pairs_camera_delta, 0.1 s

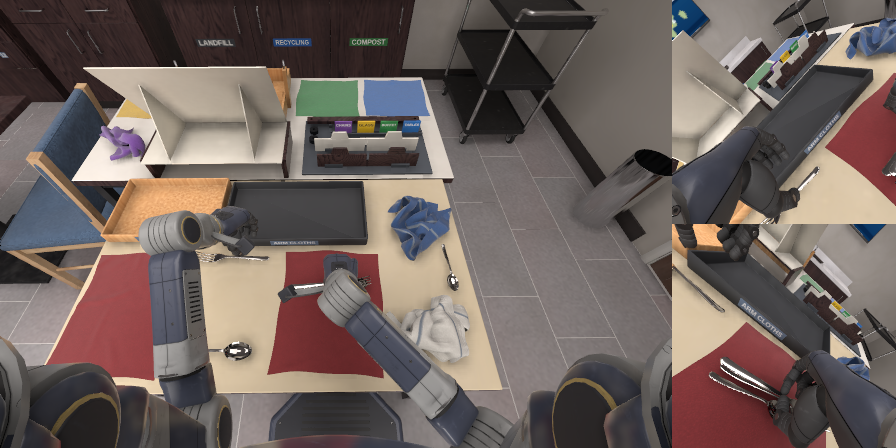R -7 146 718, 0 56 83, -4 -83 56, 0, tips 18 36 106, 19 52 108, 7 45 63, -10 43 56, -22 42 51. L -212 43 686, 0 56 83, -25 80 -54, 41, tips 14 -19 124, 21 -75 125, 4 -75 125, -13 -75 122, -28 -77 110. Base. Head 0 56. Camera 706, 0 -56 -83

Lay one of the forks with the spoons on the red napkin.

R: position x=+0 y=+1 z=+2 thumb thumb_x=+0 thumb_y=+4 thumb_z=-2 index index_x=+1 index_y=-4 index_z=-2 middle middle_x=+0 middle_y=+0 middle_z=+0 ring ring_x=+0 ring_y=+0 ring_z=+0 little little_x=+0 little_y=+0 little_z=+0 | L: position x=+0 y=+0 z=+0 rotation rx=+0.0 ry=+0.0 rz=+0.0 grip=-1 thumb thumb_x=+0 thumb_y=+0 thumb_z=+0 middle middle_x=+0 middle_y=+0 middle_z=+0 ring ring_x=+0 ring_y=+0 ring_z=+0 little little_x=+0 little_y=+1 little_z=+0 | base forward=+0 left=+0 turn_left=+0.0
